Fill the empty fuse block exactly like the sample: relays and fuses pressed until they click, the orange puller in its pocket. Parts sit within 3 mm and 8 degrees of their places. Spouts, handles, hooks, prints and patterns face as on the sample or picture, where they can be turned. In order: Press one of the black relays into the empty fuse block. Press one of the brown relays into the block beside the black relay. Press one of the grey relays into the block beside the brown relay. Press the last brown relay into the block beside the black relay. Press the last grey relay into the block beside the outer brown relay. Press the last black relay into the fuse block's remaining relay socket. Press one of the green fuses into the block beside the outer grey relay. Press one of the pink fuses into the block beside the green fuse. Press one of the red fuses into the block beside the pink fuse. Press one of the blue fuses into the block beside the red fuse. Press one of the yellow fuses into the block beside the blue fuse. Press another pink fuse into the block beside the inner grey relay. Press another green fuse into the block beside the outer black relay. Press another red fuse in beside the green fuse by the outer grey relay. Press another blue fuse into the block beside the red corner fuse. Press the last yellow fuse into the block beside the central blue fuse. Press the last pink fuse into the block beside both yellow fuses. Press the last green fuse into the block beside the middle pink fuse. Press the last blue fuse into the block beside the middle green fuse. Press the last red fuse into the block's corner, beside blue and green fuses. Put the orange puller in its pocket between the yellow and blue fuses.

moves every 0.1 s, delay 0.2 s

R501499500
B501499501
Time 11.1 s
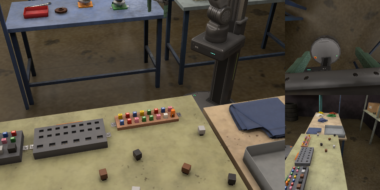C537 R522674683500600500427500569110e604586716

B505496505
B510493510
B516489515
R499501500 B521485519
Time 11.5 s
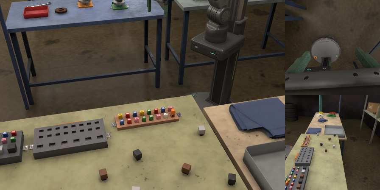C537 R522674682500600500427500568110e603586716

B526482524
B531479529
B536476533
B540474537
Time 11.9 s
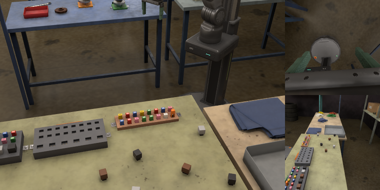C537 R514674672500600500422500563110e594586712

B543471540
B547469544
B551467547
B554465549
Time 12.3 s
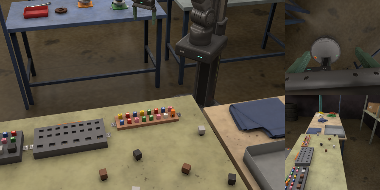C537 R502674654500600500416500554110e578586703

B556463551
B558462554
B560462556
B562461556
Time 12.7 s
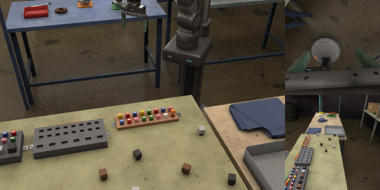C537 R489674627500600500409500541110e558586688

B562460557
B562460557
B562460557
B562461556
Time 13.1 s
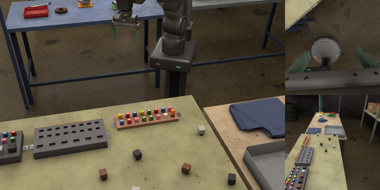C537 R480674595500600500403500524110e537586667

B560461555
B558462554
B556464552
B554465550
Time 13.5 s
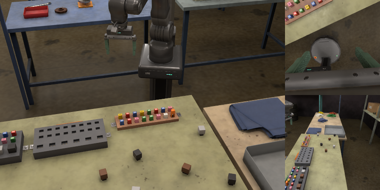C537 R476674563500600500400500508110e521586643

B551467547
B548469544
B544471540
B539473537
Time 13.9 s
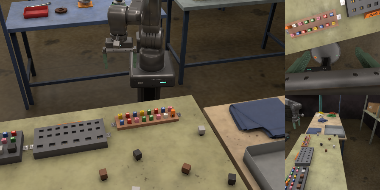C537 R478674534500600500400500493110e510586619

B535476533
B531480529
B526483524
B521486519
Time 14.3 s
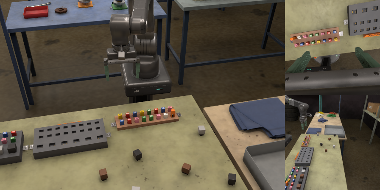C537 R482674514500600500402500482110e504586601

B515489515
B510492510
B505496505
hold
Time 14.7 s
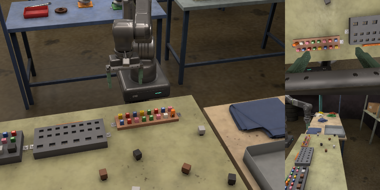C537 R485674504500600500403500477110e502586591

hold
hold
hold
R500500500500500500460
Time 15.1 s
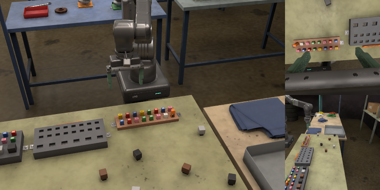C537 R485674503500600500403500477110e502586589

R501502500500500500460
R501505498500499500460
R503514491500498500500
R505524484500497500460
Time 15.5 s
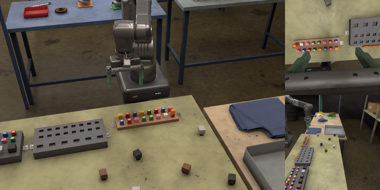C537 R485675503500600500403500477101e502586589

R508534477500495500468
R510539472500493500500
R510542469499493500500
R510542469499494500500
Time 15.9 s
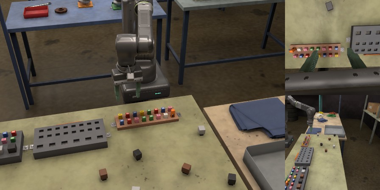C537 R488689493500600501405500469053e503591575

R510542470499493500500
R510542469499493500500
R510542470500493500500
R510540471500494500500
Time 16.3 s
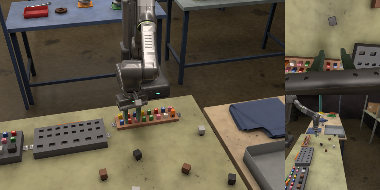C537 R492708479500600500408500460038e505600557

R508535476499495500500
R506528481499496500500
R504517489499497500500
R502508495
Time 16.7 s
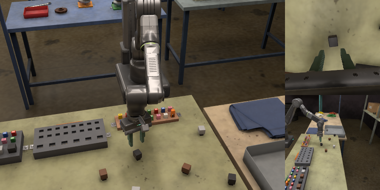C537 R496722469500600500412500453038e507608545

hold
R500500501
hold
hold
hold
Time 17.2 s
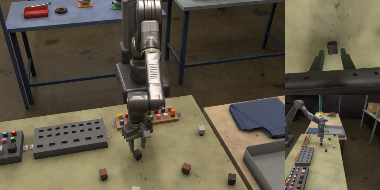C537 R496726466500600500413500452038e507612541

hold
hold
R500498502
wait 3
R501501501500499500500
R500503501500498500500
R500508501500498500500
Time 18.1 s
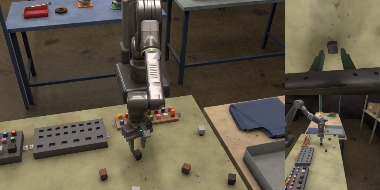C537 R496725467500600500413500452038e507612541

R500512501
R500514500500499500500
R500513500500499500462
R500510501
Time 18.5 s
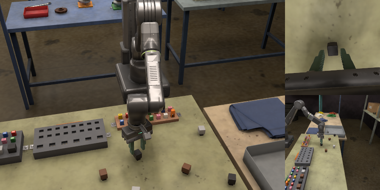C537 R496730466500600500414500449038e507614539

R500505502
R500501501
hold
hold
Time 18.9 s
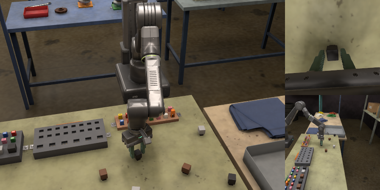C537 R496733466500600500414500449030e508616537

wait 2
R500497501
R499493501
R494484503500497500500
R486476504500493500500
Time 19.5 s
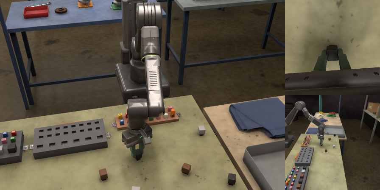C537 R496732466500600500414500449026e507615538

R473472506500487500500
R462472507500482500500
R454480509500478500500
R450489509500476500500
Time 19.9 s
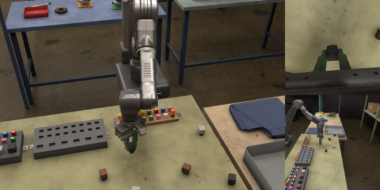C537 R488723468500600500422500437026e504611541

R449496509500476500500
R449498509500475500500
R449499510500475500500
R449499511500475500500
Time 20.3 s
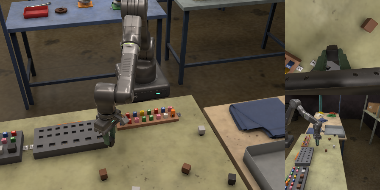C537 R466719471500600500449500414026e494609544

R449499510499475500500
R449499510499475501500
R450500510500475501500
R453502509500476500500
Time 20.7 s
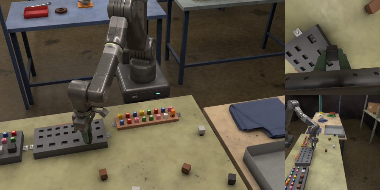C537 R444719475501600500484500401026e482611544

R460506508500480500500
R469507506499485501500
R482505504500490501500
R492502503500495500500
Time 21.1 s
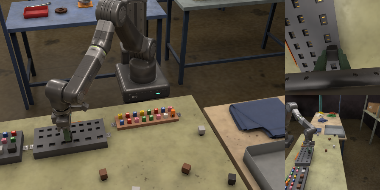C537 R424721478501600500516500401026e472615544

R498500502
hold
hold
hold
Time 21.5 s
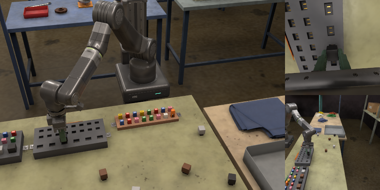C537 R421723479501600500523500403026e469617543

hold
hold
R501499501
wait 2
R501499501
R500501501
R500504501
R500507501
R500508501
R501510501
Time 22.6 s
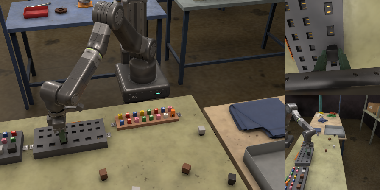C537 R421724479501600500523500403026e468617543

R501513501
R501514501
R501516501
R501516501
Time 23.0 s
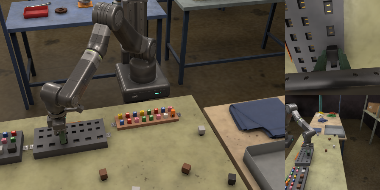C537 R420725479500600500523500403026e468618542

hold
hold
R501513501
R501515501
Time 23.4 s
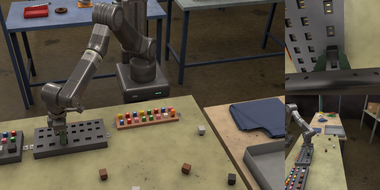C537 R420726479500600500523500403026e468619542

R501516501
R501517501
hold
hold
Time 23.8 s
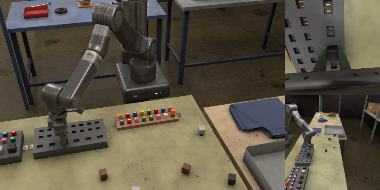C537 R420727479499600500523500403026e468619541

R501511501
R501506501
R501503501
R501501501500500499510
R501500501
hold
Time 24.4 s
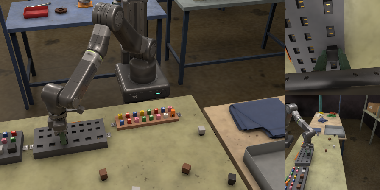C537 R420727479500600500523500403026e468618542

hold
hold
hold
hold
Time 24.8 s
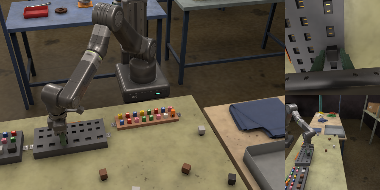C537 R420727479500600500523500403036e468619542

R501497501
R501494501
R501487501
R502481500500501500500
R506481496500505500500
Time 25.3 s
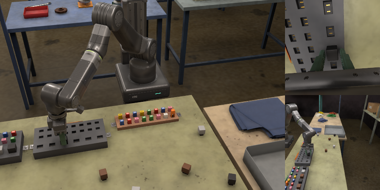C537 R421726479500600500523500403036e468618542

R513485491500512500500
R523492482500521500500
R532496474500530500500
R539499469501536500500
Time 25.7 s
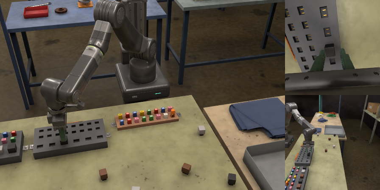C537 R423719477500600500514500401036e470616543

R542500466500540500500
R543501465500542500500
R543502465500542500500
R543508465500541500500
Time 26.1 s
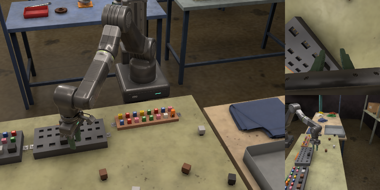C537 R439718464500600500464500407036e478619537

R541513467500540500500
R535516472499534500500
R527516479499526500500
R516511488500516500500
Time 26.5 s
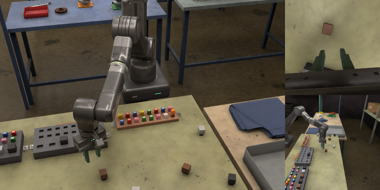C537 R457721448500600500417500444036e487627528

R508505495500508500500
R503501499
hold
hold
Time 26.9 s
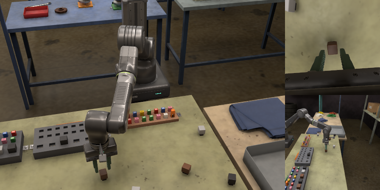C537 R465727441500600500405500469036e491633524

hold
R500500501
R500502501
R500506501500499500500
R500510501
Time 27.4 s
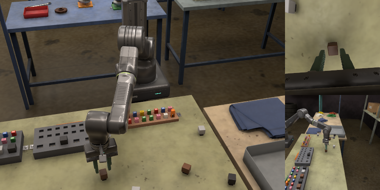C537 R465727441500600500405500469036e491633523

R500511501
R501510501499500500465
R501507502
R501504502500500500500
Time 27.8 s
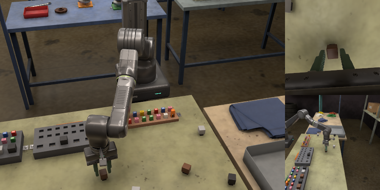C537 R464732441500600500405500468036e491635522

hold
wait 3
R500498501
R500494501
R500483501500499500500
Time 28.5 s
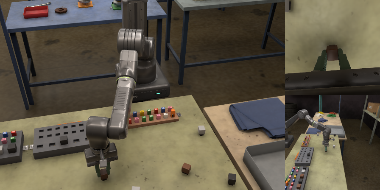C537 R465733442500600500405500468025e491636522

R498473503500498500500
R491466508500493500500
R482465513500486500500
R471470520500477500500
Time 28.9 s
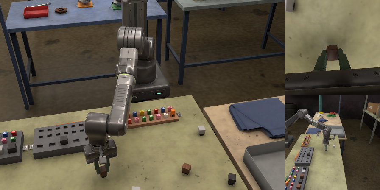C537 R464727442500600500406500467025e491633524

R462477526500471500500
R456486529500467500500
R454493530500465500500
R453498531500464500500
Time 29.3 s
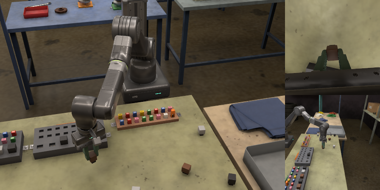C537 R452715449500600500421500439025e485625531

R453499531500463500500
R454499531500463501500
R455499530499464501500
R458499528499467500500
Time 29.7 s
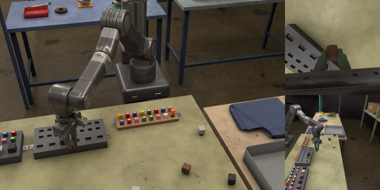C537 R432714462501600500463501407025e475621537

R463502525500471500500
R474507518500479500500
R485512511500487501500
R493515506500494501500
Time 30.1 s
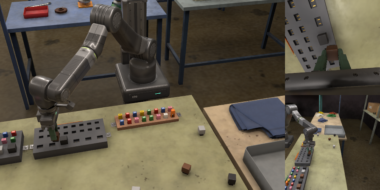C537 R412715474501600500515500401025e464620542

R499515503
R501511502
R501506501
hold
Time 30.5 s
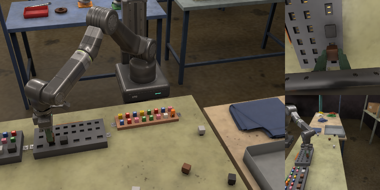C537 R409720476500600500523500403025e462622541

hold
hold
R501500501
R501502501
R501505501
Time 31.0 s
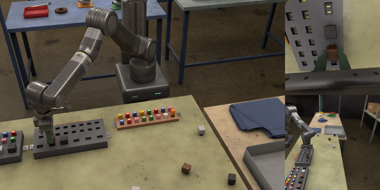C537 R409722476500600500522500403025e462623541

R501507501
R501510501
R501513501
R501516501
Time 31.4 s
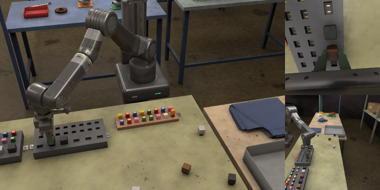C537 R409724476500600500522500403025e462623540

R501519501
R501520501
R501520501
R501517501
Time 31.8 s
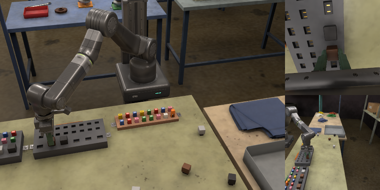C537 R409725476500600499522499403025e461624539

hold
hold
R501511501
R501506501
R501503501
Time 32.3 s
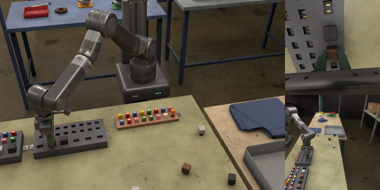C537 R409726476500600500522500403025e461625539

R501501501500500500511
R501500501
hold
hold
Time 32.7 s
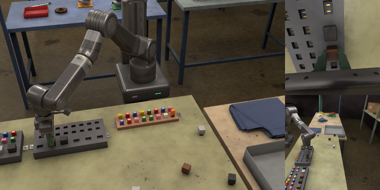C537 R409726476500600500522500403025e461624540

hold
R501496502
R501494501
R501489501
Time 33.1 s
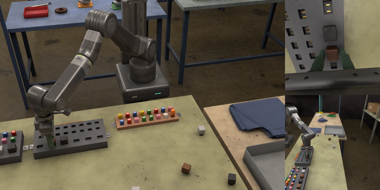C537 R409726476500600500522500403036e461624540

R502484501
R505484499
R509489495500501500500
R519495489501502500500
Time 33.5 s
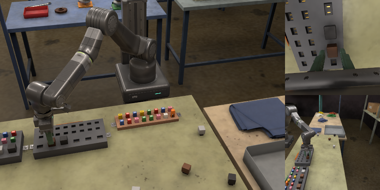C537 R409721476500600500522500403036e462623541

R530498483500503500500
R540500477500504500500
R545499474500505500500
R547499472500505500500
